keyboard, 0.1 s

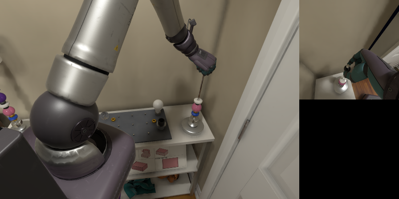R 240 396 674, 19 91 37, 89 0 -46, 10, tips 16 29 124, 15 64 125, 7 45 65, -10 42 58, -22 41 52. Base. Camera 765, 0 64 77, 100 0 0

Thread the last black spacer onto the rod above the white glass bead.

> f22 w1 x10 thumb -1 1 -1
